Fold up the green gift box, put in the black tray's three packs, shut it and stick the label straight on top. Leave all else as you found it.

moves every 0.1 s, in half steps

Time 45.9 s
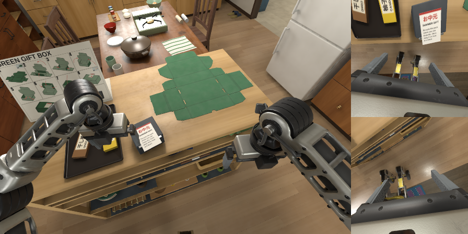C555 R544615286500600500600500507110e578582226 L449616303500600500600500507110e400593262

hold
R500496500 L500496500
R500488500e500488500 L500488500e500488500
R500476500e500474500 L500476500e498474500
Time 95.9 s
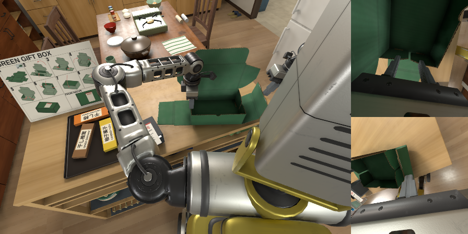C555 R588634369472596501596528499000e649591314 L511647370500600501495501400049e449579335

R414482509508502461500
R417498515516502465500
R429508518523502475500
R445512517523502485500
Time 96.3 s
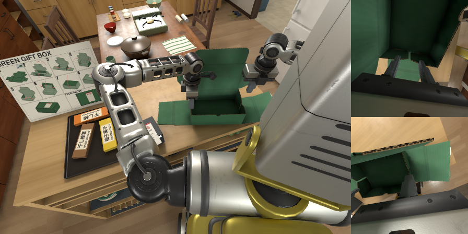C555 R571632371497599511600503499000e633585327 L511647370500600501495501400049e449579335

R471508510514500493500
hold
hold
hold
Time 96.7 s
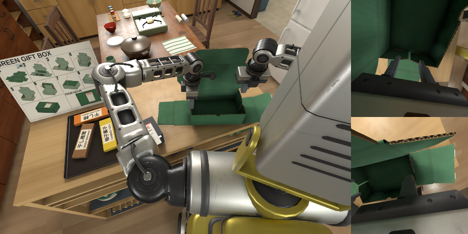C555 R567633372500598517600500499000e630584328 L511647370500600501495501400049e449579335

R500502502500500500500
R500502504502500500514
R502508508510500499512
R507516512518500499527
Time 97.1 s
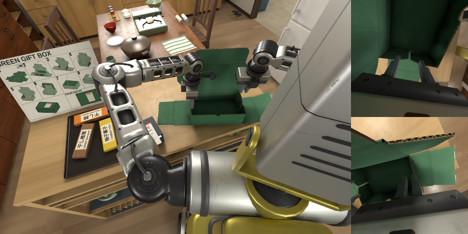C555 R567634373500597523600500499012e630585328 L511647370500600501495501400049e449579335

R509520514522500499500e519500489
R509522515522500501540e519506489
R509522515522500501524e519512489
R511526515520500499526
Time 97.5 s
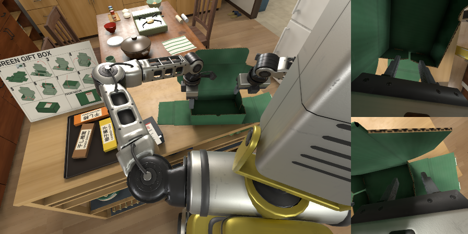C555 R569638376500592539600500499074e634586326 L511647370500600501495501400049e449579335

R507526510514500499500
R502528504506500504513
R498528502501500524500
R492528502501500544500
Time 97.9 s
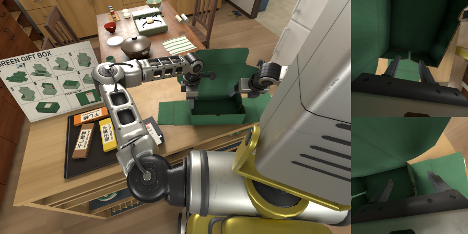C555 R569644377490590543599512499093e638591323 L511647370500600501495501400049e449578335

R492530500499500554500
R490528503501500556478
R484522503501500546500e536532460
R478520501500500530477
